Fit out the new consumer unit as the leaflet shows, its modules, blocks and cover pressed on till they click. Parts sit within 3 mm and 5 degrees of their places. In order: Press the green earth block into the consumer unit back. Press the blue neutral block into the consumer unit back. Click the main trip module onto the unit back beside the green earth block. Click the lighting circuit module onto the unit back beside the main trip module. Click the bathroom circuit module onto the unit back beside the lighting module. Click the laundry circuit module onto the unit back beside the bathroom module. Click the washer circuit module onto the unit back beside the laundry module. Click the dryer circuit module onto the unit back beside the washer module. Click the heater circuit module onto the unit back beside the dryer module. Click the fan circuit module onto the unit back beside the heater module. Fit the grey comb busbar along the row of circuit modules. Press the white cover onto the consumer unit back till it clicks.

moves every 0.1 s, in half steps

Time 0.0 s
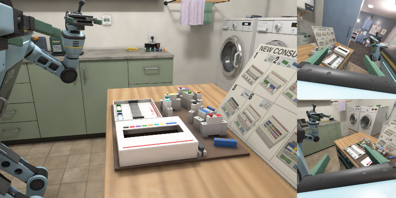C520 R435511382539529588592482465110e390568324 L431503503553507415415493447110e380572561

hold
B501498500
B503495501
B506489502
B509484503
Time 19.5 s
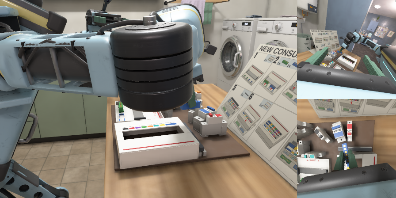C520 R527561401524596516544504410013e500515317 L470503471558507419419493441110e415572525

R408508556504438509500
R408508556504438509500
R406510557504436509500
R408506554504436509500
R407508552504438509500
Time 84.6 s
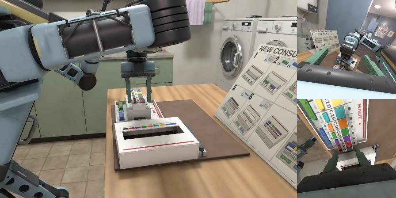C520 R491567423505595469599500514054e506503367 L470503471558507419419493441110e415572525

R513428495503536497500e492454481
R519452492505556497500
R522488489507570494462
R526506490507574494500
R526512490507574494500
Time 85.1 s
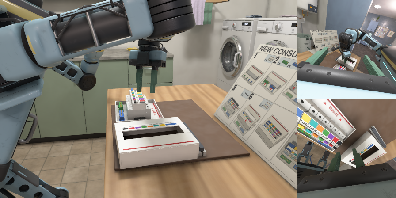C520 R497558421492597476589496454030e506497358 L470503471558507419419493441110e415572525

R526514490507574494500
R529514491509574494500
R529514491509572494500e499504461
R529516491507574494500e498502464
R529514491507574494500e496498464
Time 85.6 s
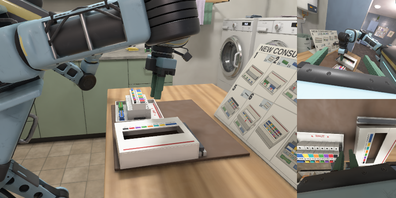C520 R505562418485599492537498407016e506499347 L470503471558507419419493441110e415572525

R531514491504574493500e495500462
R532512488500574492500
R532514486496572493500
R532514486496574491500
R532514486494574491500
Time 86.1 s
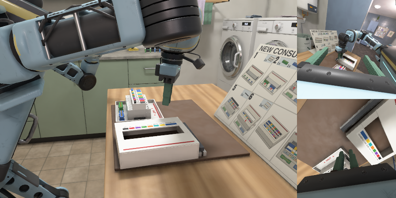C520 R514566415491600500467497406016e505499340 L470503471558507419419493441110e415572525

R534514486494574491500
R534514486494574491500e496490493
R534514486494574491500e498490499
R531514485494574491500e498492500
R529514485494570491500e499494502
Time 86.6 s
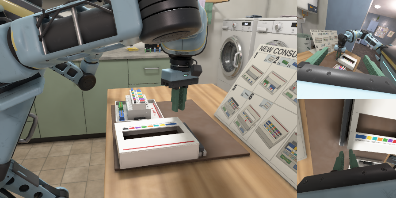C520 R523570411499600498413498450016e504497339 L470503471558507419419493441110e415572525

R530512487494566493500e499494504
R522508491497550495500
R515504492497532497500
R505502497500516498500
hold
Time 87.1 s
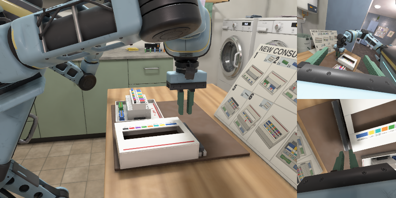C520 R527571409501600496402501483016e504496340 L470503471558507419419493441110e415572525

hold
R501520494498500500503
R503540487496500499500
R503548487
R502544491
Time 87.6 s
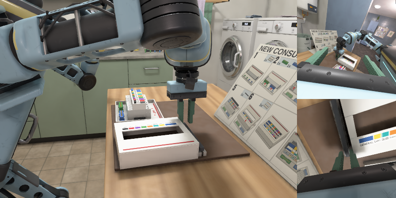C520 R528579407502600494402501483019e505499340 L470503471558507419419493441110e415572525

R501524496500498500500
hold
R500500500
R500500500500500500487
hold
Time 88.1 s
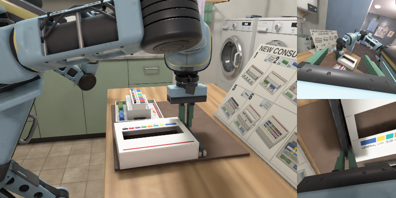C520 R528581406502600494402501482011e506501339 L470503471558507419419493441110e415572525

hold
hold
R500496500
R499476502
R496452507
R486434520
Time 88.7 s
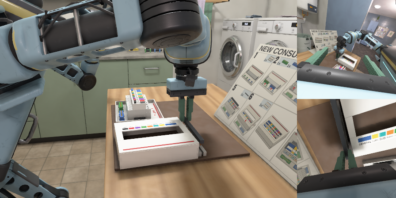C520 R527574407502600495402501482011e505499339 L470503471558507419419493441110e415572525

R476426538502500500500
R462440558502502501500
R453460572502502501500e498470552
R449474580504500501500
R447482582506500501500
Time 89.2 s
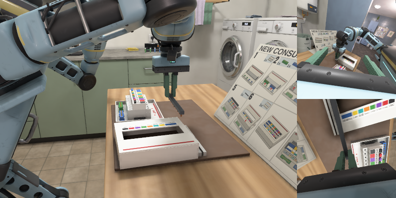C520 R517562423501600497402501483011e504491350 L470503471558507419419493441110e415572525

R447486582506502501500
R447486582504502501500e484468573
R446484584504502501500e466440584
R448484584506502501500e452430587
R449488582e448442584
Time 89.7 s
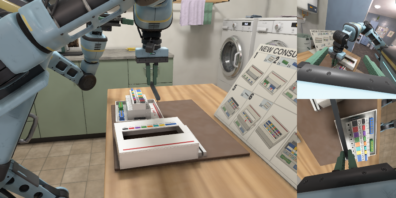C520 R500557449501600503401501484011e497479372 L470503471558507419419493441110e415572525

R450496577504500501500e453462579
R464520556504500501500e467484561
R481538531e481498541
R493530512e492504520
R499508504e497500505
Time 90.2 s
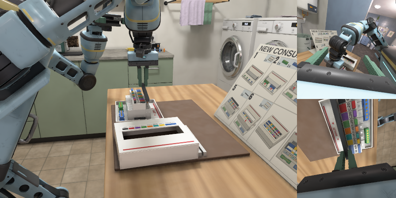C520 R493562460500600505401501484011e489475387 L470503471558507419419493441110e415572525

R500500500
hold
R501500498
R502502491502502501500
R503506485
R504508489
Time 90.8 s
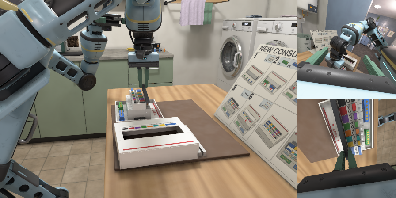C520 R493563458499600506401500485011e490475385 L470503471558507419419493441110e415572525

R503508495
R502508500e496498507
R500510502
R499510502
R500510500
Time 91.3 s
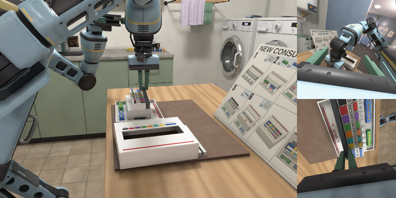C520 R494566458499600506401500485011e489475386 L470503471558507419419493441110e415572525

R500510498
R500510500
R500506500
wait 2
R500500500500500500510
R500500500500500500508
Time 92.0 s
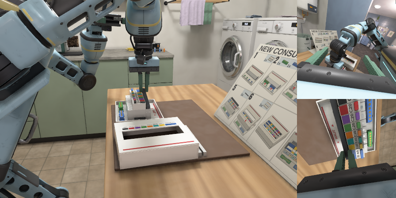C520 R494568457499600506401500485011e490476386 L470503471558507419419493441110e415572525

hold
hold
hold
hold
R499484494500496500500
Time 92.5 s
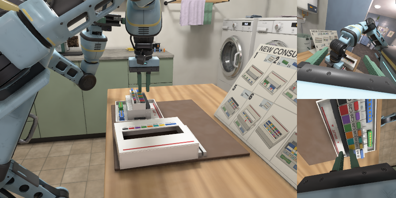C520 R494567457499600506401500485019e490476386 L470503471558507419419493441110e415572525

R501456485500492500500
R505448460500480498500
R508464428500460498500
R511486405498448499540
R513504396498444499540e528510401
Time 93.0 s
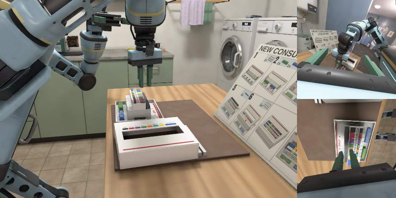C520 R496559440499600505411502454027e492471370 L470503471558507419419493441110e415572525

R511512397498444500540e538538391
R511514399498444500540e536554389
R513514396498442499500e526560389
R513514396497444497500e510550391
R513514398498444499500e495536399
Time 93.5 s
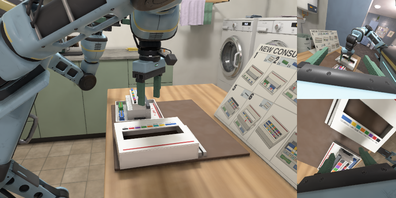C520 R500563411499600503448502414074e499483339 L470503471558507419419493441110e415572525

R511514399498444499500e485534399
R511514399498444499500e480548396
R513514398498444499500e472554398
R513514398498444499500e461546404
R512514401498444499500
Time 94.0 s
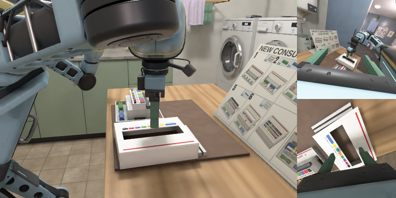C520 R503566383500600501500501400074e492496310 L470503471558507419419493441110e415572525

R510510418498452499500e456542426
R507508441498466499500e468540450
R504506466498480499500
R503502487
hold
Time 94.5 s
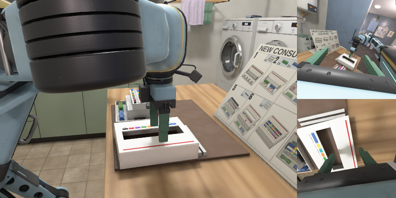C520 R505568371501600499522499403074e485504297 L470503471558507419419493441110e415572525

hold
hold
R500514500
R498530500
R498534500502502500500
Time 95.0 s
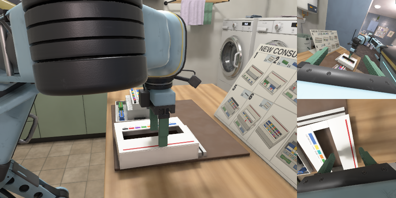C520 R504572371501600499522499402074e485505298 L470503471558507419419493441110e415572525

R499530502502502501474
R498518500
hold
hold
R500496500
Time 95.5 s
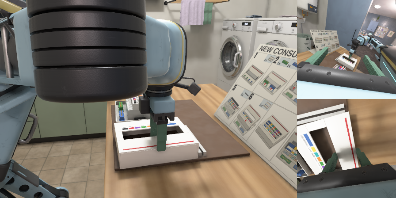C520 R504575371500600500521500402057e486507298 L470503471558507419419493441110e415572525

R500480500
R500458502
R501430504500498500500e494472501
R500410510500494500500e495460503
R497410531500482500500
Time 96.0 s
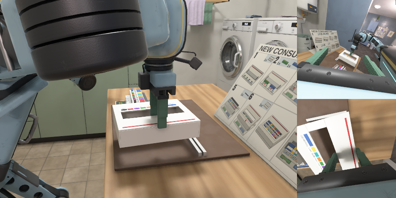C520 R504558373501600500525500403057e484501298 L470503471558507419419493441110e415572525

R496424554500468500500
R498446579500454500500
R497468593500446500500
R494480600500442500500e544466592
R495484604502440500500e539470596
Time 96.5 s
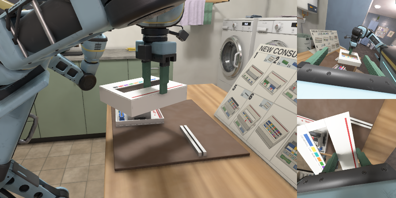C520 R503547397501600499567499426057e495490318 L470503471558507419419493441110e415572525

R495486604502440501500e533478599
R497488601500442502500
R497488601502442500500
R497486601502440500500
R495490602502440500500
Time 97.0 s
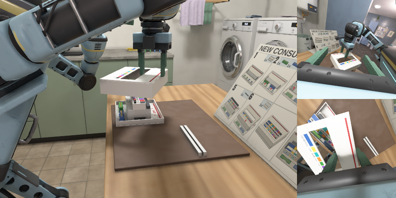C520 R501543426500600499597500475057e502487346 L470503471558507419419493441110e415572525

R495498602502442500500e505502600
R497522591500448500500
R499550574500458500500
R500576545502474501500
R500586518502488501500
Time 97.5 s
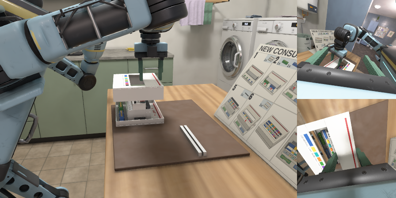C520 R501556445500600500599500514057e504493368 L470503471558507419419493441110e415572525

R500572502
R500546498
R500522498
hold
hold
R502506500
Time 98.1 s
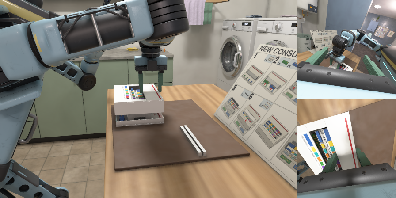C520 R500565445500600500599500515057e505499369 L470503471558507419419493441110e415572525

R504514499500502500500
R502514500
R500510500
R500506500
R500502500500500500510
